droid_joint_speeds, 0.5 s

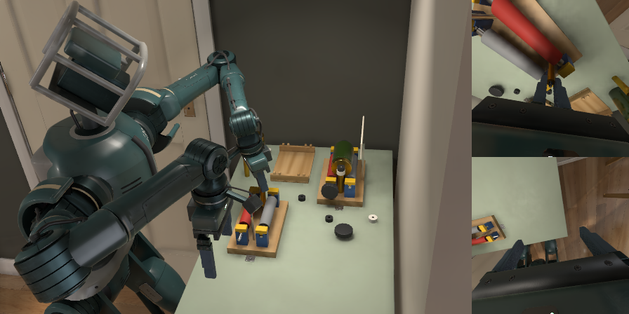R joints 133 51 -108 117 -60 93 -117, 363 -201 270, 0 -1 -100, 0 -100 1, 110. L joints 104 66 -108 136 79 -84 -79, 350 251 100, 17 9 -98, -50 87 -1, 14. Torso joints 381. Base. Camera 635 -919 957, -25 81 -53, 97 23 -9

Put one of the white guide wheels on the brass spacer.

[0.00, 0.00, 0.00, 0.00, 0.00, 0.00, 0.00, 0.00, -0.04, -0.01, -0.02, 0.00, -0.07, 0.02, 0.04, 0.77, 0.000, 0.000, 0.000, 0.000]
